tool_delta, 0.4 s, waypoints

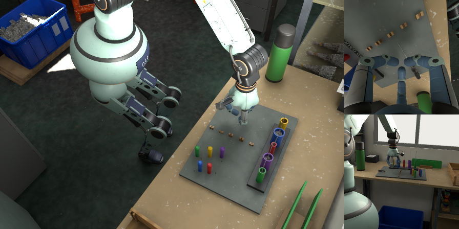R 165 847 607, 0 100 -1, 1 1 100, 14, tips 0 -15 133, 13 7 133, -13 8 132. Base. Camera 905, -6 80 59, 100 8 0

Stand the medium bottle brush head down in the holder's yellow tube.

R501506549500500500499t500500500i501501500m500500500 B500500500
